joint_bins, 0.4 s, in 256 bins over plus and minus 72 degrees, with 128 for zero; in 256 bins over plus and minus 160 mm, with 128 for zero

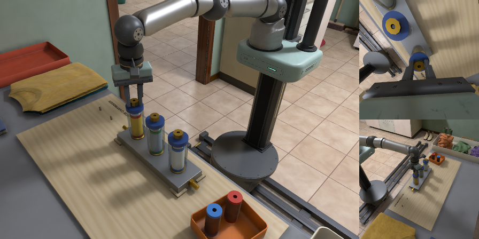R joints 5 72 29 24 -28 85 -59, 780 8 184, 3 -1 -100, 91 -42 3, 25. Torso joints 581. Base. Camera 1173 619 688, -54 -56 -63, -73 69 1

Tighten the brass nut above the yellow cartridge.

125 129 118 124 137 129 207 38 128 128 128 128
